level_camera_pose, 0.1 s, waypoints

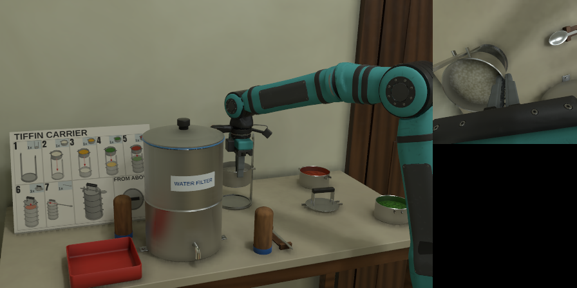R 82 554 1522, 0 100 0, 25 0 -97, 4. Base. Camera 679, 0 29 96, 100 -2 0
R521638631500600500525500403004 B500500500

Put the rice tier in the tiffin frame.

R521652631501600500523499403000 B501499500
